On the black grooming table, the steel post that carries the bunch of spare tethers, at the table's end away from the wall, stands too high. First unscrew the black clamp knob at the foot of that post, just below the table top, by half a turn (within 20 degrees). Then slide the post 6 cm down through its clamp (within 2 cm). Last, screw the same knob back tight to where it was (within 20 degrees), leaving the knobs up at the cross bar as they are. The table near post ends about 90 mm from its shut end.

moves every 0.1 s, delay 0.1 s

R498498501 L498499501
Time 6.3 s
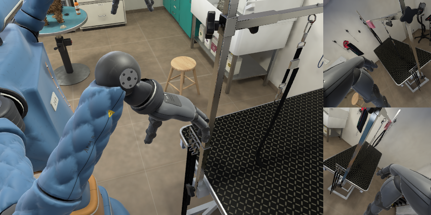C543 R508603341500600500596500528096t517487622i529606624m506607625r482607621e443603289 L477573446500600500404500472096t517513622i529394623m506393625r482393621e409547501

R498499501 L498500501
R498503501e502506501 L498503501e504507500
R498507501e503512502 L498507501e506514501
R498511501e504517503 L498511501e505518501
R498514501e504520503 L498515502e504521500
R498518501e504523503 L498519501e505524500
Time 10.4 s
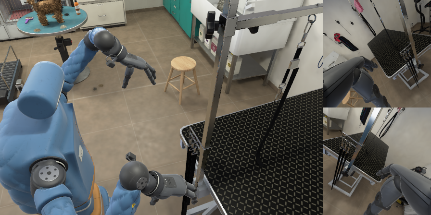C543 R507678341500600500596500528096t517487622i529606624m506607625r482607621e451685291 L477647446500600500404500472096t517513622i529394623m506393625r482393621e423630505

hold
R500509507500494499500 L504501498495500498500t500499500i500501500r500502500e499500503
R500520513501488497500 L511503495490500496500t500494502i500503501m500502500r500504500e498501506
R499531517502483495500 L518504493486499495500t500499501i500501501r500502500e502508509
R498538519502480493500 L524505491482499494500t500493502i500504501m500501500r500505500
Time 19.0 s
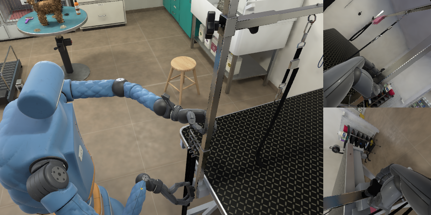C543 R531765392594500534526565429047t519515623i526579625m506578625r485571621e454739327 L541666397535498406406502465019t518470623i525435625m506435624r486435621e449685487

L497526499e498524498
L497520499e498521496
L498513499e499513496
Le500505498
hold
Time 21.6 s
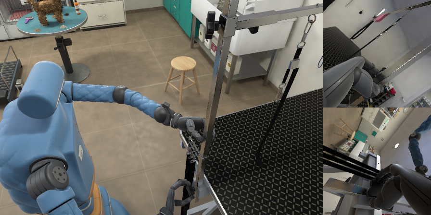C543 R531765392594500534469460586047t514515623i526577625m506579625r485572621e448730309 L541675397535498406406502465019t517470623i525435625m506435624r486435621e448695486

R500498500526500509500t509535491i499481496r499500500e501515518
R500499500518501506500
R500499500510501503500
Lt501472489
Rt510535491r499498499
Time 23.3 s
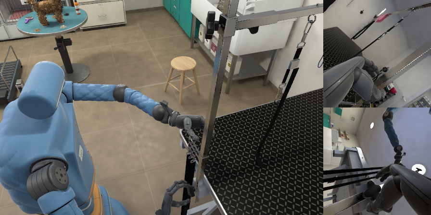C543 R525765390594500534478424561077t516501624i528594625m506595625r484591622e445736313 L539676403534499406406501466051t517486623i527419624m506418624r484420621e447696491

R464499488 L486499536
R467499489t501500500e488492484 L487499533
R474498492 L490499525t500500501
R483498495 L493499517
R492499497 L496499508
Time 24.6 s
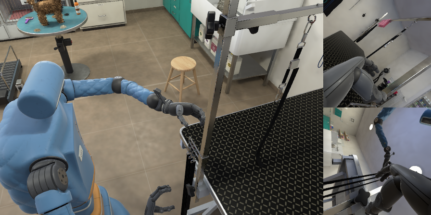C543 R507765384594500534478424561080t517499624i528595625m506594625r483595621e436733302 L533676420534499406406501466057t517490624i527416625m506416625r484416621e441698510

hold
hold
hold
hold
hold
hold
hold
hold
hold
L498498501
done
